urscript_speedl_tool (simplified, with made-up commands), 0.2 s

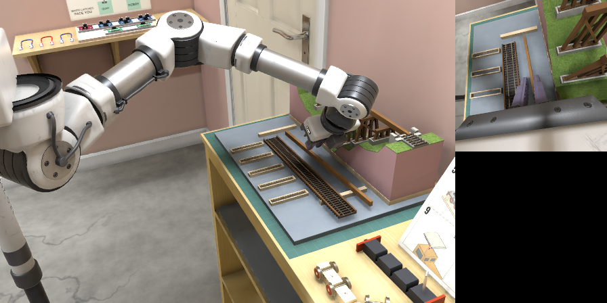R 163 533 897, -23 77 59, 93 0 37, 12. Camera 589, -4 52 86, 100 7 0

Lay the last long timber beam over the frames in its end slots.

speedl(in_tool([-0.019, 0.000, 0.023, 0.00, 0.00, 0.00]), a=5)
rq_move(227)
